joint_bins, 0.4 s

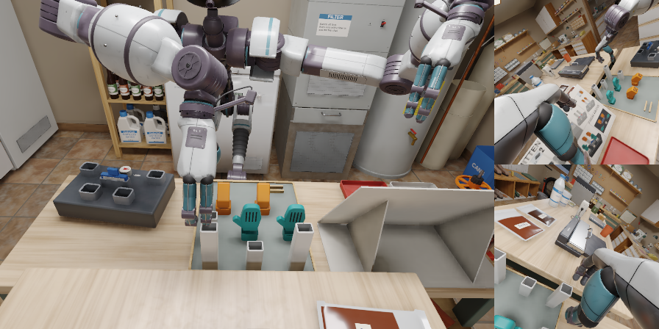R joints 147 12 -105 82 -103 69 -110, 870 131 195, -1 -1 -100, 100 6 -1, 59, tips 21 18 153, 34 98 155, 9 98 154. L joints 96 80 -19 97 96 -95 -9, 621 574 354, 1 0 -100, -91 42 0, 119, tips 22 14 152, 30 -130 154, 6 -130 154. Torso joints 290. Base. Camera 1287 248 608, -80 -7 -59, -12 99 5

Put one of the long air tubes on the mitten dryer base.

122 123 128 118 126 120 116 126 128 128 128 128 128 128 128 128 128 128 128 128 128 128 128 128 255 128 128 128 128 128 128 128 128 128 128 128 128 128
